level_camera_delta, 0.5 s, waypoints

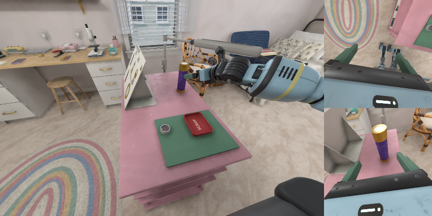R 175 250 536, -39 44 81, 91 1 42, 102. L -339 58 93, 0 100 0, 97 0 26, 110. Base. Head -15 42. Camera 434, 0 67 74, 100 0 0

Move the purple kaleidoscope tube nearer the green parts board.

R494527561523497509501 L500500500 B500500500
